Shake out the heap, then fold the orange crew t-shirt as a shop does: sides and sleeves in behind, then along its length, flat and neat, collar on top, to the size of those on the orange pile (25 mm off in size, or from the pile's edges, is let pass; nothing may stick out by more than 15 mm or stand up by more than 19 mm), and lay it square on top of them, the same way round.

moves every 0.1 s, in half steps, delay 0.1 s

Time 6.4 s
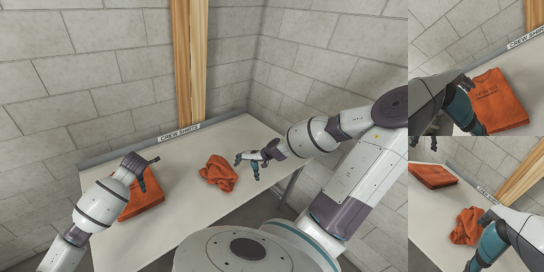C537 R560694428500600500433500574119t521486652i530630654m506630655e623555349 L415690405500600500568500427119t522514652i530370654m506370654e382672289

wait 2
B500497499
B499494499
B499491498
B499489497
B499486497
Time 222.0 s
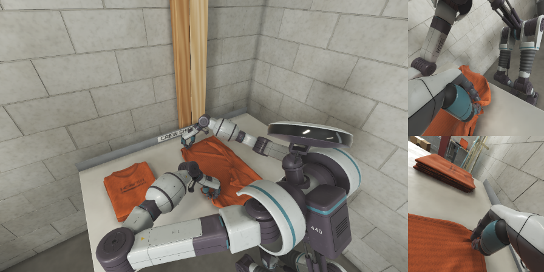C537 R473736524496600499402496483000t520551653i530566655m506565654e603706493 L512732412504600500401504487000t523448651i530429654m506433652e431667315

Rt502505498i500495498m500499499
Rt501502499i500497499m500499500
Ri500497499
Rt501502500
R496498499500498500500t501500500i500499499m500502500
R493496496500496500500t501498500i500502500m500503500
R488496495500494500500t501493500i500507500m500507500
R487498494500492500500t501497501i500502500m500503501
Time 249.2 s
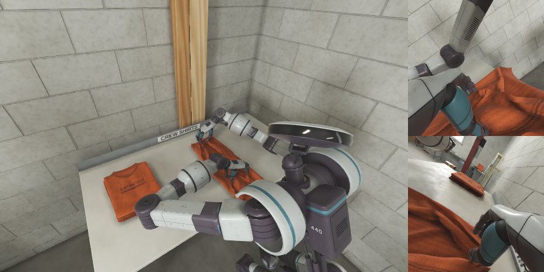C537 R504735540485599492411483457040t521528653i530589654m506589654e622706498 L561739457522597511413525458090t521498653i530387654m506387655e440694367

R494528495 L506498505501508498500t500497500i500503500
R494528498 L501496511501508498500i500502500m500501500
R494530498 L500496516500508497500t500492500i500505500m500502500e503492518
R495530496 L499496517498508499500t500499500i500502500
R494520495t501498500i500502500m500502500 L499496517500508500500t500497500i500503500m500505500
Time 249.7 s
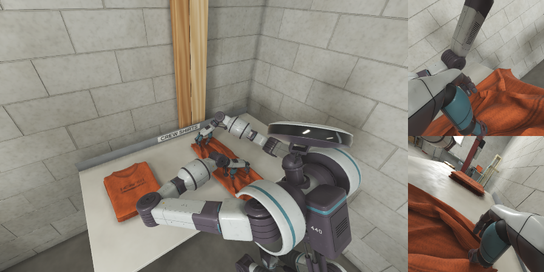C537 R502742539484598492411482457042t521527653i530590654m506589654e622710495 L562738459525596510410527465080t521491653i530392655m506390655e441694370

R495508496501500498500t501499500i500500501m500501500 L498498514500508500500t500497500i500502500m500502500
R494502498t501496500i500503500m500503500 L497496519500510500500t500501500i501500500
R494502498501498498500t500498500i500501500m500501500 L496494526500510500500t500498500i500503500m500503500
R494502498500498497500t500495500i500503500m500503500 L494494532500510500500t500496500i500505500m500505500
R496502499500500497500t500497500i500501500m500501500 L495496530500512500500t500496500m500505500
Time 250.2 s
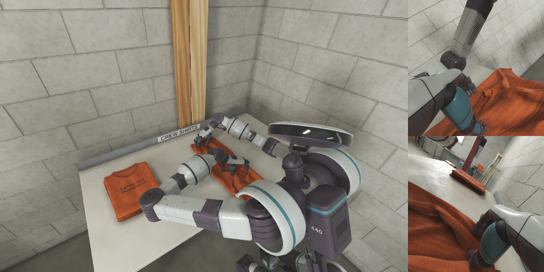C537 R501743538485599493412483456048t521524653i530592655m506592654e621710495 L561737464526596508408527473075t522490653i530395655m506394655e443694376

R496502499503500497500t500494500i500504500m500504500 L497496531500512500500t500496500i500504500m500505500
R497502497t500497500i500501500m500501500 L497500531500508500500t500497500m500501500
R495500496501500498500t500494500i500503500m500503500 L496502533500506500500t500490499i500507499m500503499
R494500498500500497500t501497500i500501500m500501500 L496504533500508500500t499500500i500502500m500502500
R494500498t501494500i500504500m500504500 L496504533t500499500i500502500m500504500
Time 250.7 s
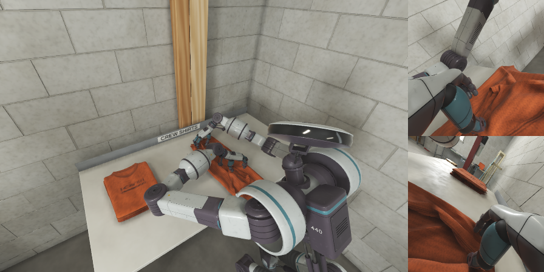C537 R500743538487599494411486456058t521518653i530596655m505596654e619709495 L560737472527596505406527481059t522481653i530403654m506400654e447695383

R494502498501500498500t501497500i500501500m500501500 L497508531500504500500t500499500i500501500m499500500
R494500498501500498500t500495500i500504500m500504500 L497508531500504500500t500501500i500501500m499500500
R494500498501500498500t500497500i500501500m500501500 L500508531500504500500t500498500i500502500m500503500
R494502498501500498500t500495500i500504500m500504500 L497500519t500496500i500503500m500505500
R495502496501500498500t500497500i500502500m500501500 L496488505t500495500i500503500m500505500
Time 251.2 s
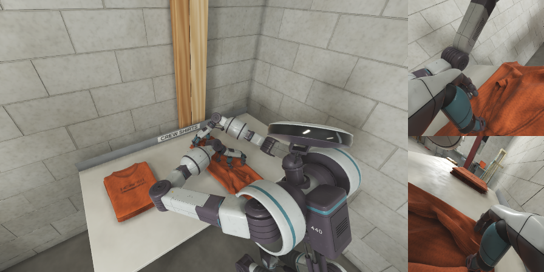C537 R499744537490599495411488456066t522512653i530599655m505600655e617708495 L560739480527596504405528485057t521481653i530405654m505403654e451697389

R495500496501500498500t500495500i500505500m500505500 L494480492t500496500i500503500m500504500
R495500496501500498500t500498500i500502500m500502500 L493478489t500498500m500501500
R494502498501500498500t500495500i500504500m500504500 L495478490500502500500t500501500i500499500
R496502499501500498500t500499500i500502500m500502500 L495478490t500498500i500502500m500503500
R496502499500500497500t500498500i500505500m500505500 L495480490t500496500i500504500m500505500
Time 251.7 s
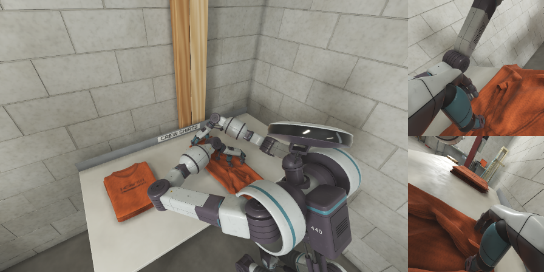C537 R497744536491600496411490456076t521507653i530604655m505604654e616708495 L558734479527596504405527486050t522477653i530407654m505407654e449694389

R497502497500500497500t500501500i500502500m500502500 L494480492t500495500
R495502496501500498500t500497500i500504500m500504500 L495478490t500496500i500504500m500504500
R494500498501500498500t500499500i500501500m500501500 L495478490t500496500i500504500m500503500
R494500498501500498500t500496500i500504500m500504500 L492482488t500496500m500503500
R494500498501498498500t500498500i500501500m501501500 L486488483m500501500
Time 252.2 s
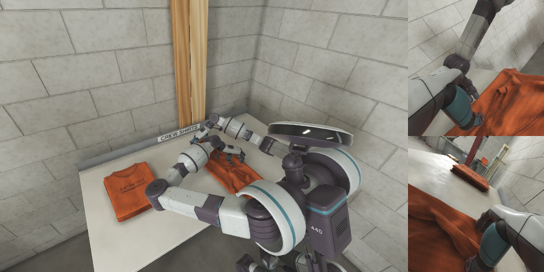C537 R496744536493600496411492456082t521506653i530608655m505609654e615707495 L557728476527596504405527485036t522471653i530414654m505414654e447692387

R495500496t500495500i500504500m501504500 L481490479t499500500i500499500
R495500496t500497500i500501500m500501500 L483492477t499498500i500502500m500503500
R497502497t500495500i500504500m500504500 L483492477t500497500i500501500m500501500
R496502499501500498500t500497500i500502500m500502500 L483492477t501492498i500505499m500502499
R496500499t500494500i500505500m500505500 L483490477t500499500i500501500m500502500
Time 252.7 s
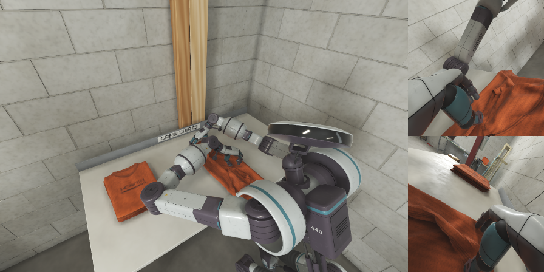C537 R495744535494600497411493455092t521500653i530613655m506613654e614707495 L552725471527596504405527485031t521467653i530416654m506416654e444690382

R494500498t500496500i500502500m500502500 L481492479i500499500m500499500
R496502499t500495500i500504500m500505500 L481492479t500496499i500502500m500501500
R495502496501500498500m500503500 L484492479t500499500i500501500m500501500
R497502497t500494500i499506500m500506500 L484492479t500497500i500503500m500504500
R497500497t501492499i499508500m500507500 L483490477i500503501m500504501
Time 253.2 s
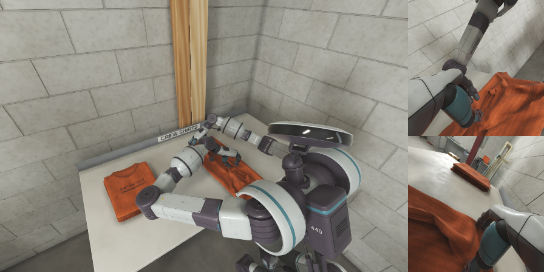C537 R494744534496600498411495455105t521493653i530618655m506619654e612706495 L548723465527596504405527485025t522464653i530419654m506418654e441689375

R497494500t501493498m500506500 L481490479t500497501m500504501e486486473
R498482499t501498500 L481492479t500499500i500501500m500501500
R498474499t500503501m500499500 L484492479t500491498i500506498m500503498
R501472498t499507502i500497501m500497500 L483492477t499499500i500503500m500502500
R500474500t499509502i500495501m500496500 L487494484t500498500i500502500m500501500
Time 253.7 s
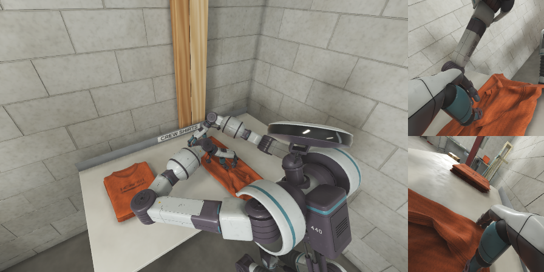C537 R493740534495600498411495455116t522488653i529626655m506624655e612705496 L543721459527596504405527485013t522458652i530424654m506423654e438686368

R502474501t500501500i500501500m500502500 Lt501494499i500504499m500503500
R500474500 L500500500t500501500i500499500m501500500
R500474500e502482510 Li500498501m500500501
R500480500e501484508 Li500498501
Rt500499500
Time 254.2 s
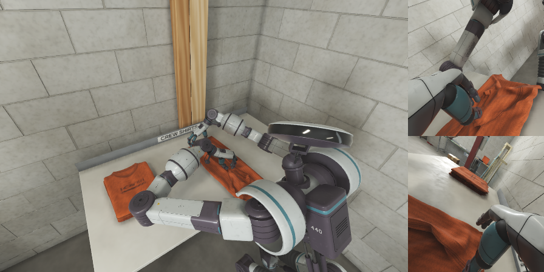C537 R494734534496600498411495455114t521491653i529626655m506625655e612702497 L542720458527596504405527485014t522459653i530424655m506424655e437686366

hold
hold
R505498507498506499500t500501500i500501500m500499500 L504502501500502500500m500500499
R512496510498514499500t500504500i500497500m500497500 L508506499500504500500
R520494517500522500500t500504500i500496500m500496500 L513508500500508500500
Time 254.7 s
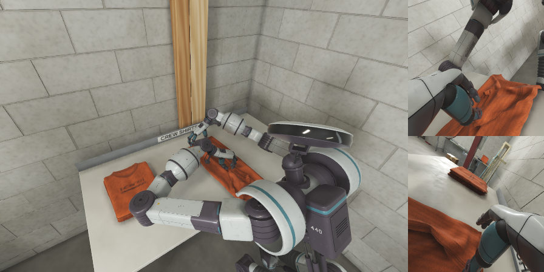C537 R494733535496600498410496458114t521491653i529626655m506625655e612701498 L542720458527596504405528486015t521460653i530424655m506425654e437686366

R524492521500528500500t500504500i500497499m500495500 L517510501502510501500
R526490525500532500500t500504500i501498498m500495500 L521510502502510501500
R528490526501534498500t500505501i500504499m500499500 L521512502499512502500
R528490526500534497500t500501500i500504499m500499500 L520512501499512502500
R528490526498534499500t500503500i500498499m500496500 L521512502500512500500
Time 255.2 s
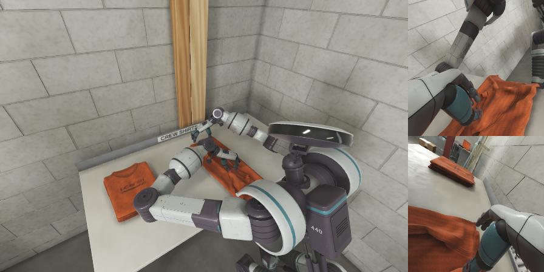C537 R501731541497600499401497483102t522498654i530623655m506619655e622703499 L547723458527596501404527495015t521460653i530424655m506424654e439688371

R527490523500534500500i500493499m500495500 L521512502502512501500
R529490525500536500500t500505500i500491500m500495500 L521512502500512503500
R529490525501534498500i500495500m500495500 L523510501499512502500
R529490527500534497500t500505500i500494500m500495500 L521512500499512502500
R526490525500534497500m500495500 L520512501500512500500
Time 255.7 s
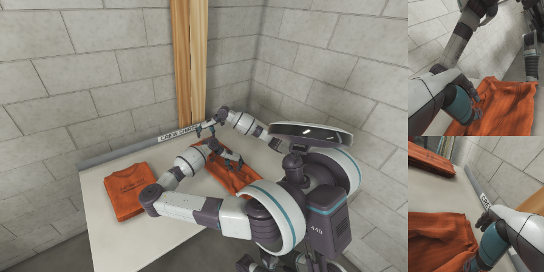C537 R509728547498600499401498515088t522503654i530612655m506612654e632704499 L552726458526597499404526506015t521460653i530424655m506424654e443690378

R526490525500536500500t500504500i500494500m500495500e530494505 L520512504502512501500
R528492526500534500500t500507500i500495500m500495500 L521512502499512502500
R529490525501534498500t500509500i500494500m500495500 L523512501499512502500
R530490526500534497500t500509500i500495500m500495500 L523512501502512501500
R526490525500534497500t500503500i500495500m500495500 L520512501502512501500
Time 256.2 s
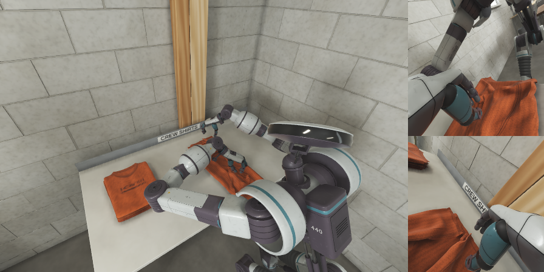C537 R516726554500600499411500545070t522513654i529604655m506604655e639703500 L558730458525597496405525516015t521460653i530424655m506424654e447692386

R525492524500532497500t500503500i500495500m500495500 L517512501499512502500
R522492521501528498500t500503500i500495500m500495500 L517510501499510502500
R520494517501524498500i500495500m500495500 L514508502500508500500
R515494513501518498500t500503500i500496500m500496500 L512504502502506501500
Rt499500500i500499500m500499500 L507502501
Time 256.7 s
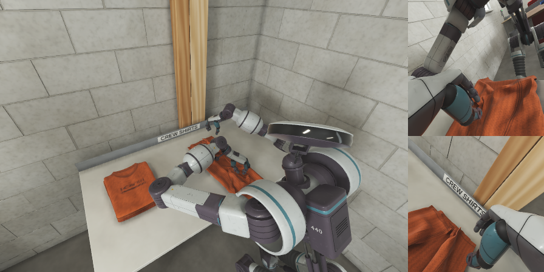C537 R522724559501600499426501567057t522518654i529596655m506596655e641703500 L562732459524597494406524525015t521460653i530424655m506424654e450694391

Rt500505499i500497499m500498499
R500500500500500500500t500501500i500499500m500499500
Rt500501500
Rt500501500 L500502500
Rt500501500 L503514500
L507526501
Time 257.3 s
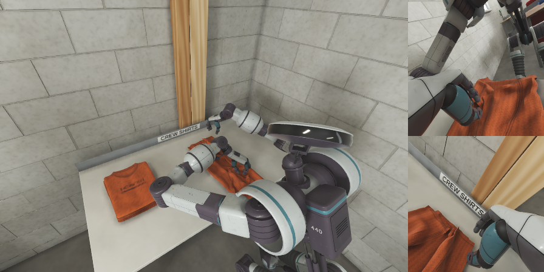C537 R523723559501600499427501568052t522521653i529594655m506594654e642702500 L563733459523597494406524526015t521460653i530424655m506424654e451694393

L510532501
L509532502
L508532499
L508530499t500503500i500497500m500497500
L507518501
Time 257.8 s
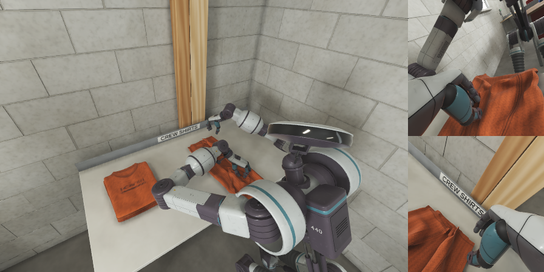C537 R523723560501600499427501568052t522522653i529594655m506594654e642702500 L565741459523597494406524526015t521460653i530424655m506424654e453698393

L507506501
L506500500500498503500t500504501i500497500m500497501
L506500500m500498500
L506500500502498501500t500506501i500496500m500496500
L506500500502498501500t500504500i500499500m500499500
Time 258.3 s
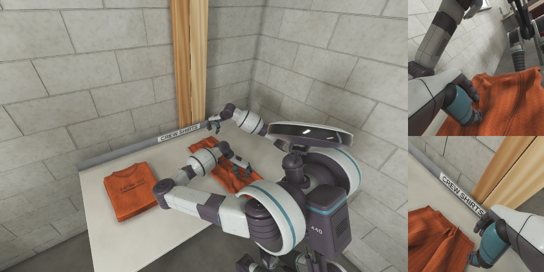C537 R523723559501600499427501568052t522522653i529594655m506594654e642702500 L567742459522597494406522525024t522464653i530420655m506420654e454698393

L504500498t499507500i500496500m500496500
L504500498500498503500t499504500i500499500m500499500
L506500500t499507500i500496500m500496500
L506500500t500505500i500498500m500498500
L507502498500498503500t500507500i500495500m500495500
